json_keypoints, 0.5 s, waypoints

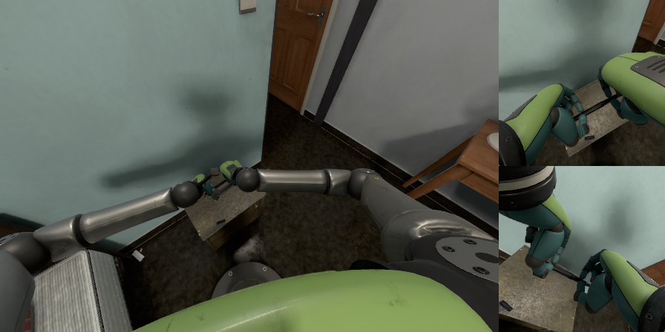R 503 -24 343, 19 5 -98, 92 33 19, 1, tips 18 34 106, 19 54 108, 6 45 62, -10 43 55, -22 42 50. L 476 41 331, 0 -41 -91, -95 -28 13, 0, tips 18 -36 108, 19 -56 107, 6 -45 62, -10 -43 56, -22 -42 51. Camera 121 -19 949, 57 -15 -81, -25 -97 0
{"right": {"points": [480.4, -29.6, 460.6, 493.2, -27.3, 340.9, 512.3, -20.5, 344.8], "thumb": [18.0, 34.0, 106.0], "index": [19.1, 54.2, 108.3], "middle": [6.2, 45.1, 62.5], "ring": [-10.1, 43.3, 55.5], "little": [-22.0, 42.2, 50.5]}, "left": {"points": [476.3, 89.6, 440.5, 466.5, 37.9, 332.2, 485.6, 43.4, 329.6], "thumb": [17.7, -35.8, 107.5], "index": [19.1, -55.9, 107.2], "middle": [6.4, -44.8, 62.2], "ring": [-9.8, -42.9, 55.6], "little": [-21.9, -41.9, 50.9]}}

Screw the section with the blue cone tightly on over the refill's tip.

{"right": {"points": [480.7, -29.8, 460.5, 485.5, -30.4, 339.1, 520.6, -17.9, 346.4], "thumb": [17.0, 24.1, 106.6], "index": [16.6, 69.4, 107.3], "middle": [6.2, 43.8, 72.1], "ring": [-10.0, 41.0, 62.1], "little": [-21.0, 39.7, 56.2]}, "left": {"points": [476.5, 90.0, 440.3, 466.6, 38.3, 331.9, 486.1, 44.0, 329.4], "thumb": [17.8, -44.2, 103.4], "index": [19.9, -47.5, 102.0], "middle": [6.4, -44.8, 62.6], "ring": [-9.9, -43.0, 55.3], "little": [-21.6, -41.9, 51.0]}}
